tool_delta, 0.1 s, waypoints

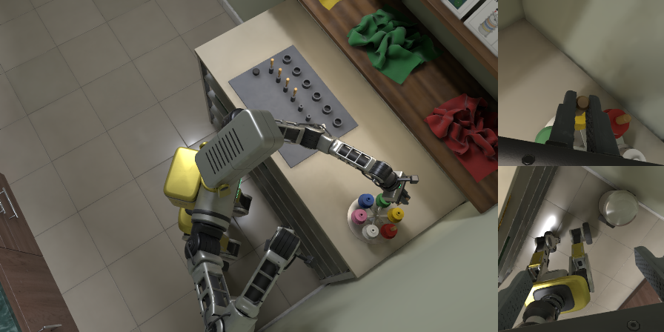R 98 1193 137, 0 100 0, -24 0 -97, 110. L 596 1433 362, 65 71 -29, -41 0 -91, 12. Base. Camera 1666, 1 95 32, 100 -1 0

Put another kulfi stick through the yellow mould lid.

R499501500 L502514526500500501488
